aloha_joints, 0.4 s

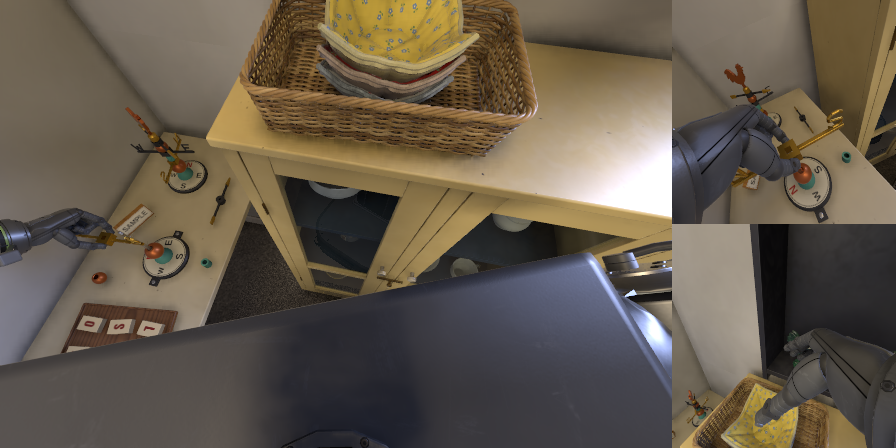R joints 12 131 39 106 -52 59 -108, 396 -188 814, 31 59 -74, 94 -30 16, 81, tips 13 -10 103, 18 89 104, 3 90 105, -11 90 102, -24 88 86. L joints 2 87 -33 91 -42 36 132, 411 432 220, -12 -34 -93, -93 36 -1, 11, tips 13 -21 104, 14 -52 105, 5 -38 53, -8 -35 47, -18 -35 43. Torso joints 864. Base. Camera 111 -10 751, 41 -8 -91, -19 -98 0
[0.031, 1.527, -0.584, 1.580, -0.738, 0.637, 2.303, 0.14, 0.013, -0.021, 0.104, 0.014, -0.052, 0.105, 0.005, -0.038, 0.053, -0.008, -0.035, 0.047, -0.018, -0.035, 0.043, 0.212, 2.279, 0.674, 1.857, -0.908, 1.027, -1.886, 1.00, 0.013, -0.010, 0.103, 0.018, 0.089, 0.104, 0.003, 0.090, 0.105, -0.011, 0.090, 0.102, -0.024, 0.088, 0.086, 0.864, 0.000, 0.000, 0.000]

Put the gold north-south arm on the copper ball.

[0.114, 1.402, -0.558, 1.509, -0.948, 0.683, 2.504, 0.00, 0.016, -0.037, 0.100, 0.016, -0.036, 0.099, 0.005, -0.038, 0.053, -0.008, -0.036, 0.047, -0.018, -0.035, 0.042, 0.214, 2.278, 0.674, 1.859, -0.908, 1.028, -1.885, 1.00, 0.013, -0.010, 0.103, 0.018, 0.089, 0.104, 0.003, 0.090, 0.105, -0.011, 0.090, 0.102, -0.024, 0.088, 0.086, 0.864, 0.000, 0.000, 0.000]
